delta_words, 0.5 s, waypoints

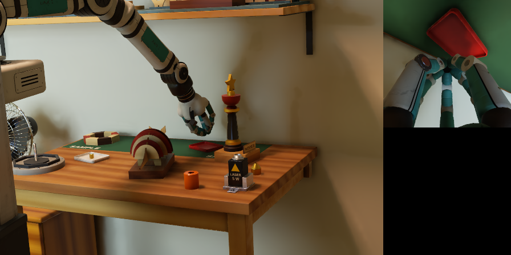R 20 445 2083, 35 83 44, -58 -18 79, 9, tips 0 -13 146, 12 -4 147, 7 10 147, -7 10 146, -12 -4 147. Base. Camera 510, -1 20 98, 100 6 0

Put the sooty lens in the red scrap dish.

R right 5 down 36 away 1 close 9t500508496i488504493m493489493r507490493l512504493 B500499500
